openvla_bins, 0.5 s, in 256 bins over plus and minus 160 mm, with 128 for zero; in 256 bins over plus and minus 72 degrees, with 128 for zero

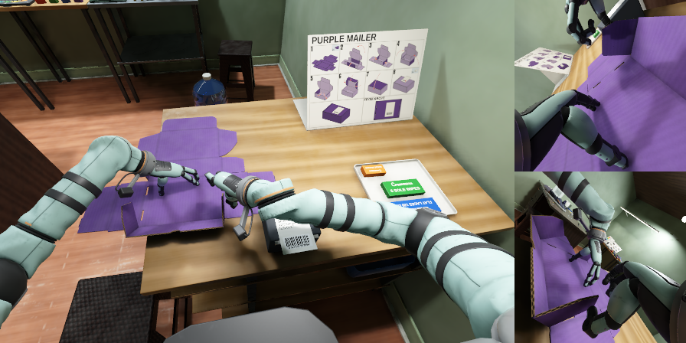R -94 55 579, -30 37 88, -69 -72 7, 28, tips 13 11 90, 13 67 91, 5 36 63. L -223 46 666, 1 61 80, -93 31 -22, 81, tips 13 11 103, 17 -89 104, 3 -90 105. Base. Head -10 46. Camera 1387, 2 -62 -78

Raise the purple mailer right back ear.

147 78 140 121 123 117 89 128 128 128 128 128 128 128 128 128 128 128 128 128 128 128 255 128 128 128 128 128 128 128 128 128 128 128 128 128 128
